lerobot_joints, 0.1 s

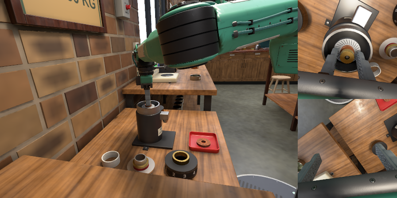R joints 107 17 -79 110 111 -99 96, 424 19 467, 0 0 -100, 0 100 0, 110. L joints 72 64 -81 106 80 -85 79, 546 374 194, 0 0 -100, -61 79 0, 38. Torso joints 696. Camera 119 901 429, 59 -74 -32, -79 -61 -6
{"right_j1.pos": 107.3, "right_j2.pos": 16.9, "right_j3.pos": -79.3, "right_j4.pos": 109.9, "right_j5.pos": 111.0, "right_j6.pos": -98.5, "right_j7.pos": 96.2, "right_grip.pos": 100, "left_j1.pos": 71.7, "left_j2.pos": 64.4, "left_j3.pos": -80.6, "left_j4.pos": 106.1, "left_j5.pos": 80.1, "left_j6.pos": -85.0, "left_j7.pos": 79.2, "left_grip.pos": 34, "t1.pos": 695.6}

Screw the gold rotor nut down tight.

{"right_j1.pos": 107.3, "right_j2.pos": 16.9, "right_j3.pos": -79.4, "right_j4.pos": 109.9, "right_j5.pos": 111.0, "right_j6.pos": -98.5, "right_j7.pos": 96.2, "right_grip.pos": 100, "left_j1.pos": 71.6, "left_j2.pos": 64.4, "left_j3.pos": -80.4, "left_j4.pos": 106.0, "left_j5.pos": 80.1, "left_j6.pos": -85.2, "left_j7.pos": 107.6, "left_grip.pos": 34, "t1.pos": 695.6}
